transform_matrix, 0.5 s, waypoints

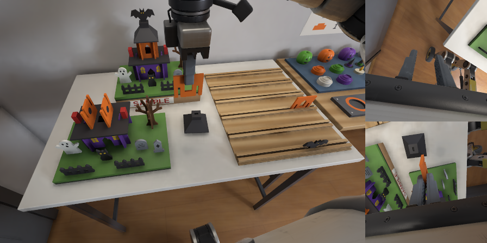R 410 -127 216, -1 0 -100, -99 15 1, 5. L 329 402 167, 0 0 -100, 17 -98 0, 34. Base. Head -17 50. Camera 114 -23 438, 61 -19 -77, -29 -96 0
right matrix: -0.150 -0.989 -0.005 0.410 -0.989 0.150 -0.002 -0.127 0.003 0.005 -1.000 0.216; gripper: 0.005
left matrix: 0.985 0.174 -0.001 0.329 0.174 -0.985 -0.004 0.402 -0.001 0.004 -1.000 0.167; gripper: 0.034
base: 0.000 0.000 0.000
head: -0.296 0.874

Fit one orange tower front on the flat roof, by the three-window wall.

right matrix: -0.150 -0.989 0.000 0.473 -0.989 0.150 0.002 0.056 -0.001 0.001 -1.000 0.234; gripper: 0.000
left matrix: 0.985 0.174 -0.001 0.329 0.174 -0.985 -0.006 0.402 -0.002 0.006 -1.000 0.167
